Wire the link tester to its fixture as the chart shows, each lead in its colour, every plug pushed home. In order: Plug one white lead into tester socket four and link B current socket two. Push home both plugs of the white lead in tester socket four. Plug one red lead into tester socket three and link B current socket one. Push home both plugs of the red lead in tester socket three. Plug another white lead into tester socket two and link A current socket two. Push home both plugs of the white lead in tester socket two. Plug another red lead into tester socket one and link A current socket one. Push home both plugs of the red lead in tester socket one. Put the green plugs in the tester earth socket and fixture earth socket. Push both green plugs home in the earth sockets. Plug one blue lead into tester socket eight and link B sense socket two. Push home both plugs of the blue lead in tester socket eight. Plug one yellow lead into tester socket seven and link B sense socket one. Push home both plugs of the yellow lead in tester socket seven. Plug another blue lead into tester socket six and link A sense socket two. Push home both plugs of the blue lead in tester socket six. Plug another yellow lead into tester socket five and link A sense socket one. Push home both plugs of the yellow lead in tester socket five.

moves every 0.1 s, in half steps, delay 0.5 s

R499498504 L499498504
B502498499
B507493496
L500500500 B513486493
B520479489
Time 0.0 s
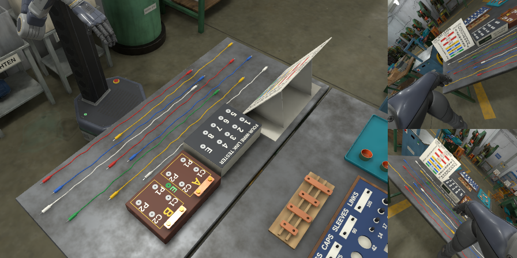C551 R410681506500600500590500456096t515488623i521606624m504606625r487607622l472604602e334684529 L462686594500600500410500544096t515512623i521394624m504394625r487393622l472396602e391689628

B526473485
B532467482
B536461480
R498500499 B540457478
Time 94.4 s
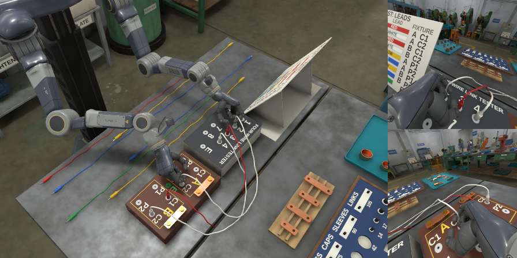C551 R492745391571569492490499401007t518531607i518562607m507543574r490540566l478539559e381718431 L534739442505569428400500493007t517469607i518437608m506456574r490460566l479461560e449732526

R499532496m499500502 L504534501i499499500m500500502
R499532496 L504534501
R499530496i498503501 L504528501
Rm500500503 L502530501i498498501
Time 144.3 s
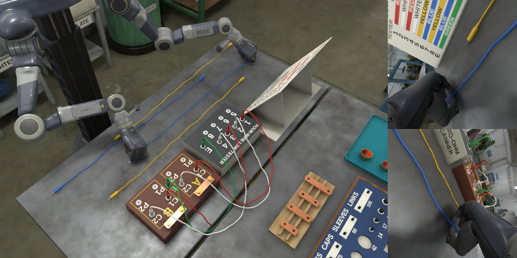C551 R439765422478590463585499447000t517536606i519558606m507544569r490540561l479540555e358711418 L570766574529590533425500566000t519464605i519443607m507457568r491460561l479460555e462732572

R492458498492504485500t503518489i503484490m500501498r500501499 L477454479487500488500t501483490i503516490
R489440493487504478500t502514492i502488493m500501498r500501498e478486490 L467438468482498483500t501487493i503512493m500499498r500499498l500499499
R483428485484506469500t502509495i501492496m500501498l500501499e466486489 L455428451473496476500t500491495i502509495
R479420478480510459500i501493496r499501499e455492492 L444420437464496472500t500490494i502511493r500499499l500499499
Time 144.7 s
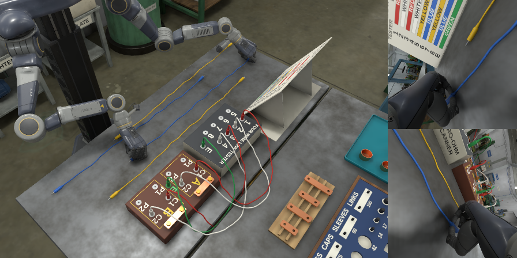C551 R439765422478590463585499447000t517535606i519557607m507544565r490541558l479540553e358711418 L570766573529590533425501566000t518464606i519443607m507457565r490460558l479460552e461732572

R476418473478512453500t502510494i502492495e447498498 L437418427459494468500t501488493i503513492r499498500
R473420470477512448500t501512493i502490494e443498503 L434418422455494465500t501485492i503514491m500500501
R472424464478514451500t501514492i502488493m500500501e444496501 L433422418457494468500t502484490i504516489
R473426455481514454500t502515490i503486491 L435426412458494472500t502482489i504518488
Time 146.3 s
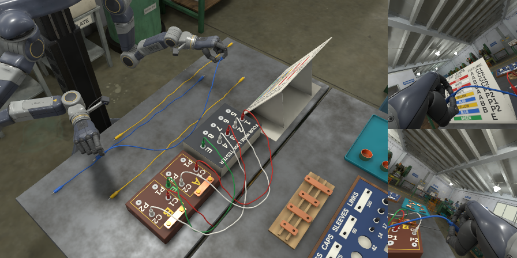C551 R424710384545565438518426435000t518536605i520557608m507545562r490543555l478543550e318702420 L527710504568564466434574507000t518464606i519443608m507455563r490457556l478458550e427746558

R493452411526502472500t503515491i499484489e507464483 L464454387469502525500
R498452408529502470500t504517490i499483487e518462478 L473454385468502527500
R511456406534502468500e533458471 L490456383463504529500
R528464404536500466500e549452465 L509464382462508533500
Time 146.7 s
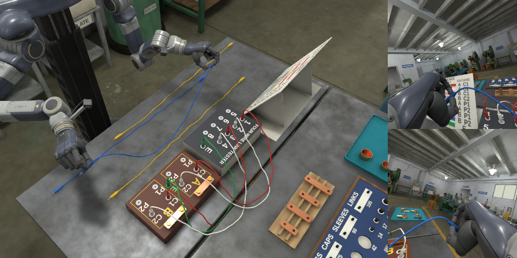C551 R420699366556564448501436423000t518536605i522557608m506545563r490543556l478542550e313696420 L516698478562564453425565489000t518464606i519443608m507455563r490457556l478458550e443741544

R556476407538498467500i503483488e577458461 L544476392461514537500
R583486415540498467500e606466460 L575488404461520537500
R598494429534498472500e620474468 L590496421467520530500
R600498444524498480500e628480478 L590498433475516524500
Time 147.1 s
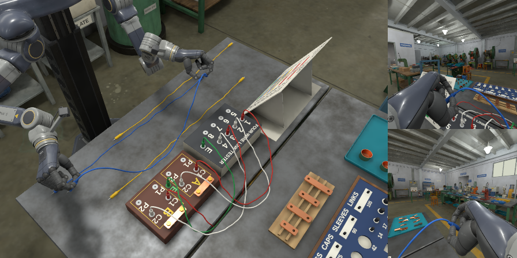C551 R420687343572559463486460409000t517537605i519557607m506545563r490543556l478542550e317688415 L509687448547560435413541474000t518464606i519443608m507455563r490457556l478458550e452729524

R604512468516498488500e629488491 L581506443483510516500
R611530497507500496500e621494504 L571520451490506508500
R604554530 L552542466
R590576557 L530560487501500498500
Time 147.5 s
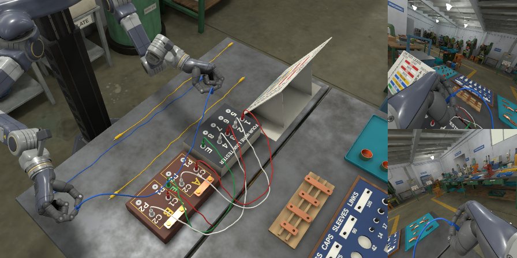C551 R434683325585549479482489402000t517537605i519557607m506545563r490543556l478542550e337679407 L519684427526551418403513477000t518464606i519443608m507455563r490457556l478458550e458716513

R573590575t504515492i503484489 L512572503
R560592584499502502500t504510495i503488492m500500499r500500499l500501500 L499576510t502484491i504516488
R542592590501502502500t503506498i501492495e510560515 L484576521500500500500t501489494i503512491m500500499r500499499
R522590597501500502500e491566516 L466574534t501493497i502508494
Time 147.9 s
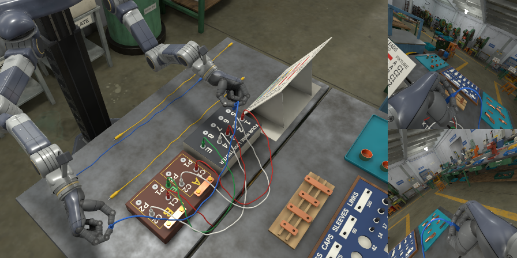C551 R457687320589543485483501402000t517537605i519557607m506545563r490543556l478542550e360678407 L535687413515544412401500483000t518464606i519443608m507455563r490457556l478458550e463707509

R488580600499500502500e462574519 L445568551502500501500r500500499
R450564601499500502500t501508496e434576522 L422558568i502509494
R431558589t501511495i502490494m500500501e424574527 L414556572502502501500t501490495i502511493m500500501
R428564574t501513493i503488492e428570537 L420564568t501488494i503513492l500500501
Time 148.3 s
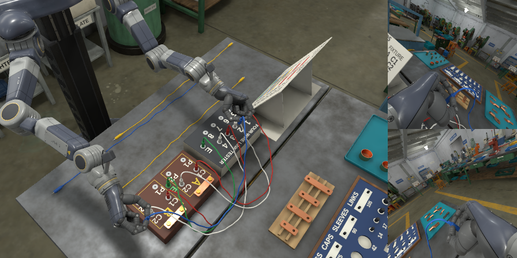C551 R473709338588545484482500402000t519536605i518557607m507545562r490543555l478542550e364690410 L536705413515545412401500483000t518464606i519443607m507455562r490457556l478458550e460715513

R443570551499500502500t501515492i503486491e446562539 L440572552t501486492i503515490
R463570529t501516490i503485489e469550537 L462574533t502484491i504516488
R479562515t501518489i504483488l501499501e484536529 L481564518t501485492i503515489
R488546507t501514492i503487491m500500499 L492546508t501490495i503512492m500500499l500500499
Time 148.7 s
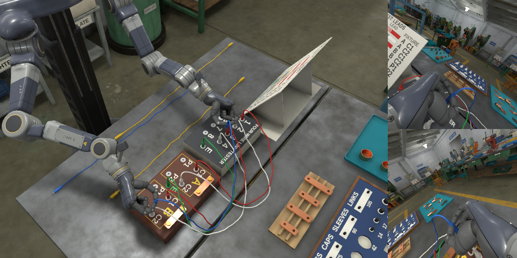C551 R467723357587546483481500402000t520536606i519557607m507545562r490543555l478542550e350707415 L523717424515546412401500483000t518464606i519443607m507455562r490457555l478458550e449732526

R493526502502500501500t500509495i501490494l500500499 L497526505502500501500t500494498i501509495
Rt500507497i502493496l500501499 Ll501500500
L499500504t500493497
Rl501500501 Lm500500501
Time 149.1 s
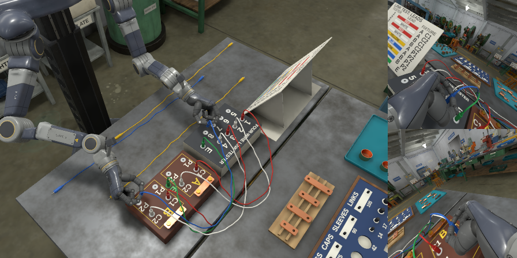C551 R456738366587546483481500402000t520536606i519557607m507545563r490543555l478542550e342718423 L511732434514546413401500484000t518464605i519443607m507455563r490457555l478458551e439740537

hold
hold
hold
R501498504 L501498504
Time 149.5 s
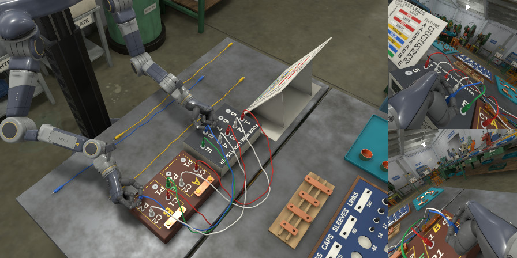C551 R455743367587547484481501402000t520536606i519557607m507545562r490543555l478542550e341720424 L511738435514547413401500484001t518464606i518443607m507455562r490457555l478458550e438741538

hold
hold
R499498502498500501500 L501500502
R499504504490496506500 L501502504496500499500
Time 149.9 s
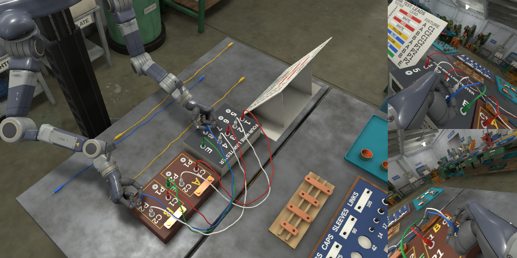C551 R455743367587547484481501402000t519536606i520557607m507545562r490543555l478542551e341720424 L511738435514547413401500484000t517464606i518443607m507455563r490457555l478458550e438741538

R499510504483494510500 L498504506494500498500
R497508503488496507500 L498502506
hold
hold
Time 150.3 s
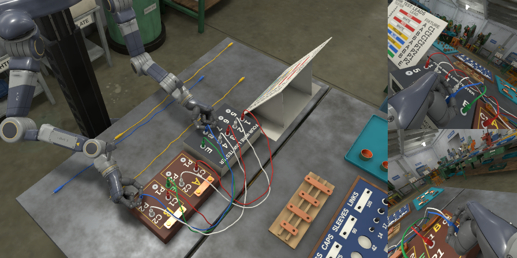C551 R456743367587547484481500402001t519536606i520557607m507545562r490543555l478542551e341720424 L511738435514547413401500484000t517464606i518443607m507455563r490457555l478458550e438741538

hold
R500500500 L499500502
R500502500 L498500501
R499502502 L497502503
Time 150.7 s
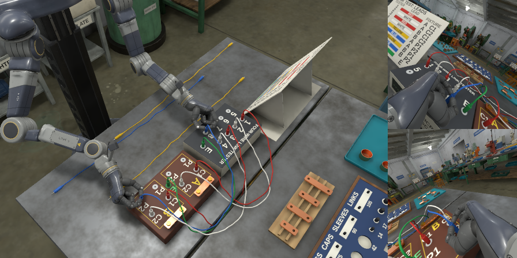C551 R455745367585550482484491402001t519536606i520557607m507545562r490543555l478542551e341721425 L511738435514545412401500484000t517464606i518443607m507455563r490457555l478458550e437742539

R499502504
R497502503 L499502504
R498502501 L499504504
R498502501
R495500503499500502500 L499502504t501492496i502509494r500500501
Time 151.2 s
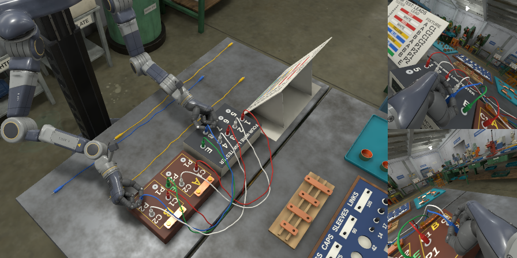C551 R455746367585550482484491402001t519536606i520557607m507545562r490543555l478542551e341721425 L511739435514545412401500484000t517464606i518443607m507455563r490457555l478458550e437742539

R493500504t499508495i500491494m500500501 L498504506501500498500t501493497
R493502504t500511494i501489493 L498504508t501492496
R491504504t500513493i502488492e495496497 L497504510502500499500t501489495i502511492
R489504503t500515492i503486491e493496496 L497504510504502499500t502487494i503513491
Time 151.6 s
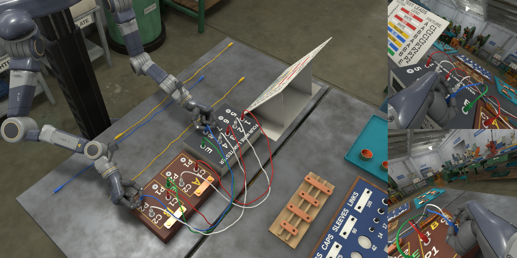C551 R455746367585550482484491402001t520536606i520557607m507545562r490543555l478542551e341722426 L511739436514545412401500484001t517465606i518443607m507455563r490457555l478458550e437742539

R489504503501500502500t501516490i503484489e494498498 L499504510504502499500t501485492i501514490
R491504502501500504500t500518489i502483488 L502502509502500499500t501483490i499515489
R493504502 Lt502481489i503517488
L497504503502500501500
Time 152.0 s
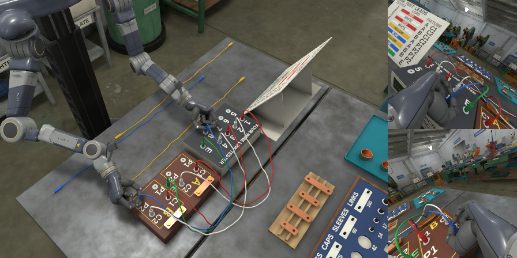C551 R453746367585550482485491402000t520536606i521557607m507545563r490543555l478542551e340721425 L510740437515546412401502484000t519465606i523444607m507455563r490457556l478458551e436742540

Rt500518488
hold
hold
hold
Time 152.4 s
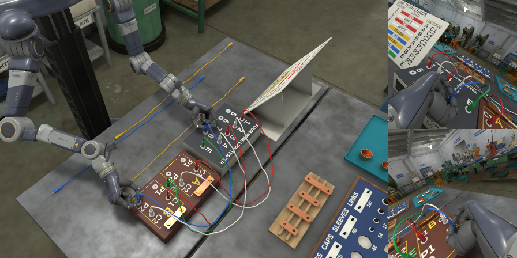C551 R452746367584552482485491402001t520536606i519557607m507545563r490543555l478542551e339721425 L511740438515547413401503485001t519465606i519443607m507455563r490457556l478458551e436743541

hold
hold
hold
hold
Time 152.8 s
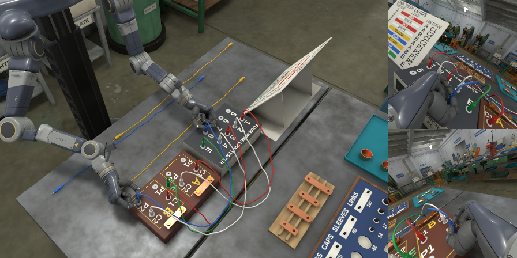C551 R452747367584552482485491402000t520536606i519557607m507545563r490543555l478542551e339721425 L511740438515547413401503485001t519465607i519443607m507455563r490457556l478458551e436743541

hold
hold
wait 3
R498506501 L498504501504500501500
R498508501499500502500 L498508501508500502500
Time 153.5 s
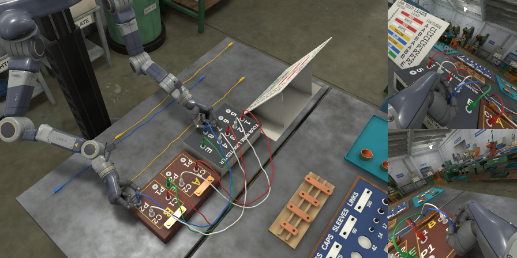C551 R452747367584552482485491402000t520536606i519557607m507545563r490543555l478542551e339721425 L511740438515547413401503485000t519464606i519443607m507455563r490457556l478458551e436743541

R497510503501500504500 L498510501508500502500
R499508502502500507500 L498512501508500502500
R499510502502502509500t499518489 L498510501508500502500t500482488
L498512501
R497508503501500504500 L498512501504500501500
hold
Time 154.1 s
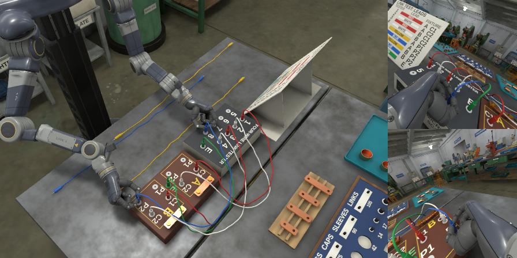C551 R452747367583552482485491402000t520536606i519557607m507545563r490543555l478542551e339721425 L511741438514551415401503485000t519464606i519443607m507455563r490457556l478458551e437742540

hold
hold
Rt498518488
hold
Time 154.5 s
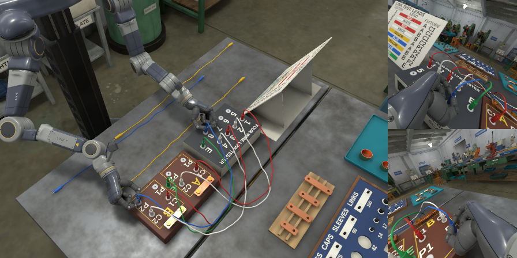C551 R452748367581555482485490402000t521536606i519557606m507545563r490543555l478542551e340719424 L511741438514553417401503485000t520464606i519443607m507455563r490457556l478458551e437742539

L498508501
R499504502 L498504501
R499498504t498514492i503486492 L497498503501500502500t499486492i503514492
R497498503t499505498i501495498 Lt500495498i501505498
Rt500499500i500501500 Lt500501500i500499500
Rt501498500i500502500 Lt501502500i500498500
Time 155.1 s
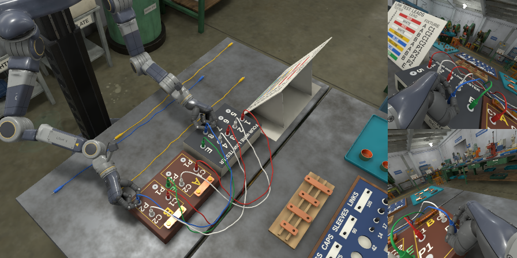C551 R452748367581556482485490402000t521536606i519557606m507545563r490543555l478542551e340719424 L511741438514553417401504485000t520464606i519443607m507455563r490457556l478458551e437742539

Rt501497500i500503500 Lt500503500i499497500
Rt500497500 Lt500503500
hold
Rt499499500i500502500m500499503r500498502l500499502 Li500498500m500501503r500502502l500501502
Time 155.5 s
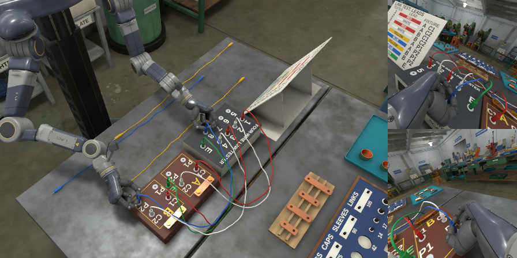C551 R452747367581556483485491402001t520535607i519557607m507545563r490543555l478542551e339719424 L510741438514554417401503485001t519465607i519443607m507455563r490457556l478458551e437742539

R501494502502500501500t498500500i499502500m500498507r500499503l500499503 L500496500502500501500
R506488502506502508500t498500500m500498507r500498507l501498506 L501488496510498503500t499500500m500501505r500501504l501503503
R513480499512506516500t498500500m500499507r500500505l500499503e527452462 L503482490519498505500i500499500m500500506r500501503l501501504
R515478500515506521500m500500505r500499503e536444458 L503480488523500506500t499500500m500500506
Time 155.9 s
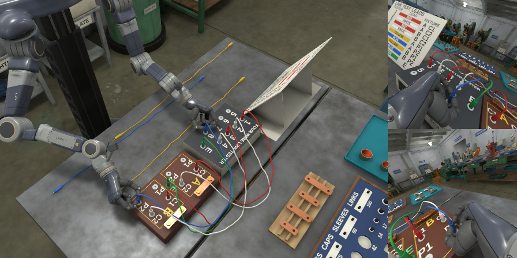C551 R452748367581556483485491402006t521532606i519560607m507545563r490543555l478542551e339719424 L510741438514554417401502485006t520468607i518440607m507455563r490457556l478458551e437742539

R515478506513506520500i500500501m500500502r500500502l500500502e538450467 L499480489523500506500t499500500m500500505r500502504l500500502
R512484524510504511500m500501502r500500502 L477486492l500500502
R508494539r500500502 L462494494504500501500r500501503
R504506530r500500502l501500501 L471506500m500500501r500500502l500500502
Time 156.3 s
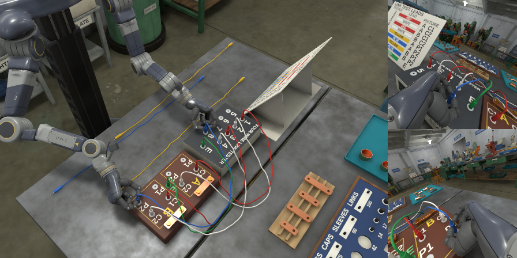C551 R453746367577562484483495402006t519532606i518562607m507543571r490541562l478540556e342714419 L511739437513561422401502484007t519469607i518438607m507456568r490459560l479461554e440740535

R503512513l501500501 L489514501
R499518502 L499520502r500499501l501500502
R499520502r500499501l500499501 L501520502i500500501r500499501
R499524502i500500499 L503522503i499500501m499500501
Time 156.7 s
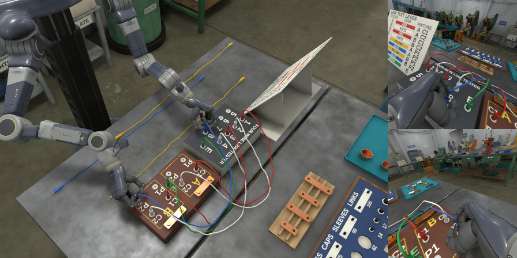C551 R456743370571569487481501402006t518532606i518563608m507543574r490541564l478540557e347709416 L508737435511569429401500484007t518469607i518438607m507456573r490461563l478461557e442737531

R500528500m499500501e504504501 L503528503
R501530496i499501500 L506530502
R501532496m499499502 L508534502i499498501m500500502
R501526496i498502501 L506532502
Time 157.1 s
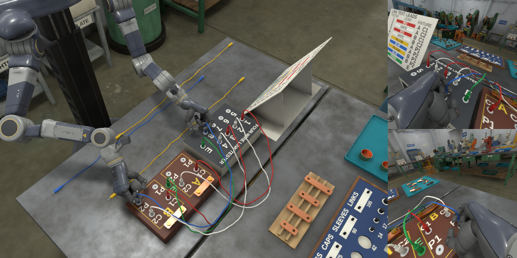C551 R456745373571569486481500402006t518532606i518562608m507544574r490541565l479540558e347711417 L505739434512569428401501485007t518469607i518438607m507456573r490460565l479461559e441738532

R501528496504500501500 L506530502i498498501m500500503
Ri498503501m500500503 L506530502i498497501
hold
Ri497504502m500501504 Lm500499504
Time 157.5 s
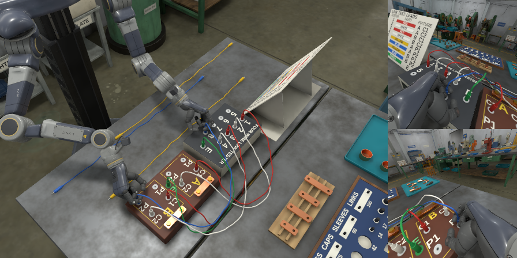C551 R455747372571569485481499402005t518532606i519561607m506543572r490540566l478539559e347711417 L506741435513568428401502485006t518469607i518439607m506457573r490460566l479461559e441738532

hold
R502526499t499496500i496509502 L506526502t499504500i497492501
R501506496t499494501i495511501m500501504 L506508502t499505501i496490501
R502486494i495511501 L508488502t499504500i496489501
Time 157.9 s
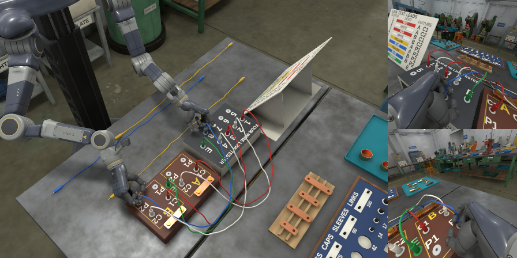C551 R455747372571569485482498402005t518532606i519561607m506543573r490540566l478539559e348711417 L506741435513568428401503485005t518469607i518439607m506457573r490460566l479461559e441738532

R500480485t500498500i496510501 L516480502i497490501
R496478484i497504500 L519476505t500501499i497495500m500499501
R485480488i500497499e487484494 L514482518i500503500
R472488490i501494499e476488496 L511490530i501505499m500500499
R454488494m500500498 L506490547i501505499m500500498
R442482501 L502482561
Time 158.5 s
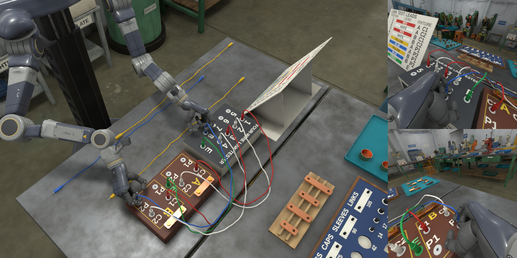C551 R456746371570570486481500402016t517526607i516571608m506543576r490540566l478539559e347710416 L507740435512570429401501484015t517473607i517429608m506457576r490460566l479461559e442738531

R436466497m500500498 L506466564m500500499
R441458495499498502500t500502500i500496500e448478501 L512456563502500501500t500498500i500504500
R455464498497494510500i500499500e461462492 L514462564509504498500t500499500i500501500
R472474505493488519500t500504498i501495498m500500499r500500499 L514470564516510496500t501496498i501505498m500500498r500500499l500500499
